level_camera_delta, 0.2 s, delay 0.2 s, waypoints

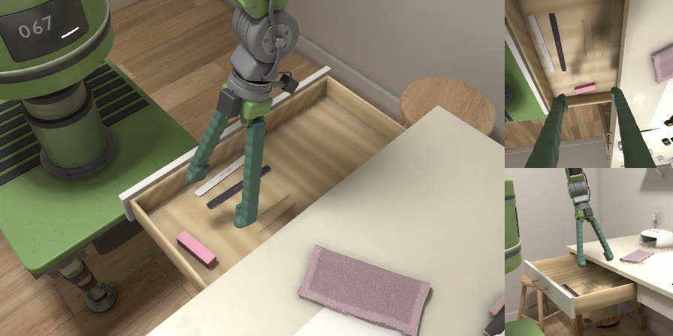R -53 698 482, -23 94 -26, 69 -3 -73, 114. Camera 856, 1 79 62, 100 -1 0

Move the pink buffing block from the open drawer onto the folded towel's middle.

R471559496499488506500
